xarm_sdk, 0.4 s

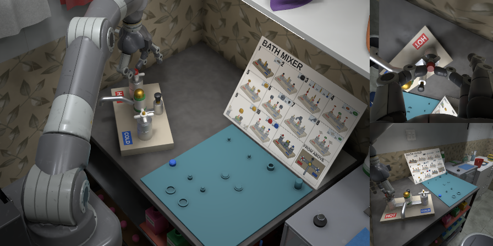R 623 485 138, 0 0 -100, 96 27 -1, 14, tips 0 -21 158, 30 95 177, 0 16 160, -30 95 176. Base. Camera -219 -719 1343, 47 53 -71, 75 -66 0
arm.set_servo_cartesian([622.6, 485.1, 138.3, -179.7, 0.1, 105.8])
arm.set_gripper_position(78)
arm.move_thumb(0.0, -21.3, 158.1)
arm.move_index(30.3, 94.6, 176.6)
arm.move_middle(0.0, 15.9, 160.1)
arm.move_ring(-30.3, 94.8, 176.0)
base.move(0.0, 0.0, 0.0)

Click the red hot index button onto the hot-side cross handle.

arm.set_servo_cartesian([622.6, 485.3, 130.7, -179.7, 0.1, 105.8])
arm.set_gripper_position(0)
arm.move_thumb(0.0, -9.3, 152.1)
arm.move_index(30.3, 96.0, 175.3)
arm.move_middle(0.0, -3.0, 149.0)
arm.move_ring(-30.3, 96.6, 175.8)
